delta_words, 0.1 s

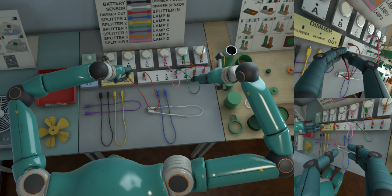R 202 986 474, -50 81 30, 86 44 24, 21, tips 0 -19 146, 12 18 147, -12 19 147. L -94 1138 570, 36 86 36, 81 -48 33, 0, tips 0 9 144, 12 1 143, -12 -12 147. Base. Camera 1270, 0 93 37, 100 0 0

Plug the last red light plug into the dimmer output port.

R right 0t500500500i500500500m500501500 L left 2 up 1 away 12 tipnear 14 ccw 8 tipright 7t500490495i500504498m500516493 B500500500
